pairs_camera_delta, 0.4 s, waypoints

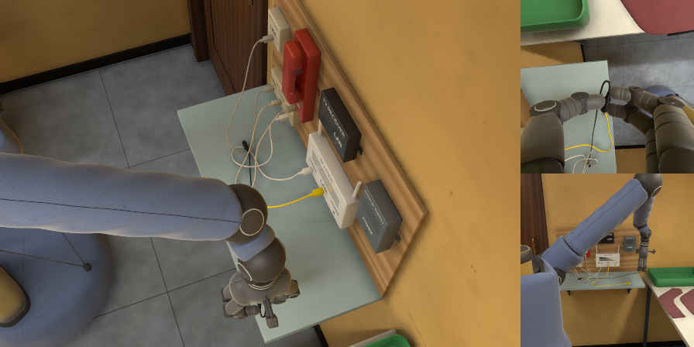R -2 257 1154, -2 47 88, -98 18 -11, 5, tips 0 -15 158, 15 13 160, -15 11 160. Base. Camera 1238, 0 -53 -85

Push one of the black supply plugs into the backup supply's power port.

position x=+27 y=+37 z=-33 rotation rx=-0.7 ry=+1.1 rz=+1.7 grip=-5 thumb thumb_x=+0 thumb_y=+2 thumb_z=-1 index index_x=+0 index_y=-1 index_z=-1 middle middle_x=+0 middle_y=-3 middle_z=-2 | base forward=+0 left=+0 turn_left=+0.0
